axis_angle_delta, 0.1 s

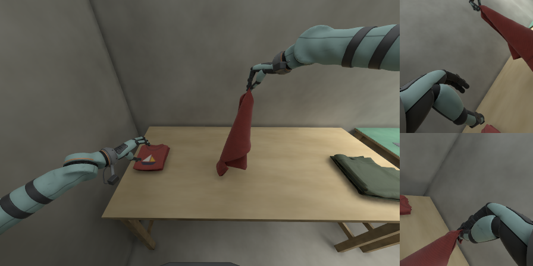R 605 -189 501, 16 23 -96, 88 42 24, 0, tips 11 36 105, 18 40 105, 3 42 106. L 485 234 282, 49 -29 -82, -70 42 -57, 55, tips 12 -6 105, 18 -73 105, 3 -74 105. Base. Head 0 36. Camera 101 1 683, 78 0 -62, 0 -100 0

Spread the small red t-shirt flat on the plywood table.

right position: 0.0 0.0 0.2; rotation: -0.08 -0.99 -0.10 0.2; thumb: 0.7 3.5 -2.1; index: -0.3 -2.3 -1.3; middle: 0.1 -1.3 -0.7
left position: 0.0 0.0 0.0; gripper: 5.6; thumb: 0.0 0.1 0.0; index: 0.0 0.0 0.0; middle: 0.0 0.0 0.0
base: 0.0 0.0 0.0
